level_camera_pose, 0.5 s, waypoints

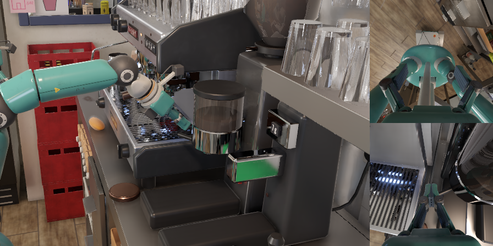R 7 422 1048, 62 70 37, 51 0 -86, 0. L -557 405 1206, 0 100 0, 90 0 -44, 96. Camera 1680, 1 37 93, 100 -2 0
R502605512562570537551500414000 L361601551500600500590500456096

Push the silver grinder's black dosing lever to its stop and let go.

R503611511562570537551500414000 L361601552
